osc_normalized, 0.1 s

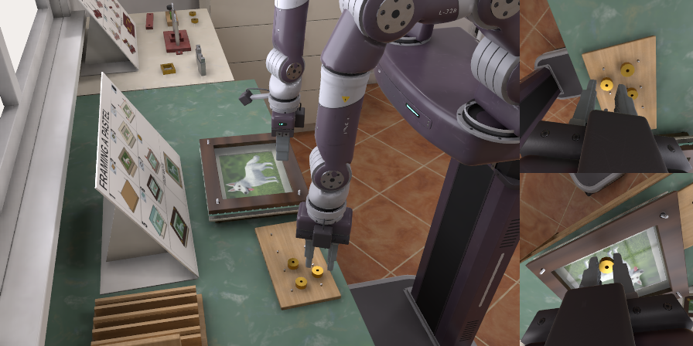R 358 -103 103, -1 0 -100, 31 95 -1, 22. L 362 206 65, 0 1 -100, 92 -39 -1, 30. Base. Camera 620 822 792, -17 -77 -62, -98 21 1

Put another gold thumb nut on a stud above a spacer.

[-0.029, -0.140, 0.001, 0.011, 0.000, -0.018, 1.00, 0.002, -0.006, 0.000, 0.000, 0.000, 0.000, 0.36, 0.000, 0.000, 0.000]
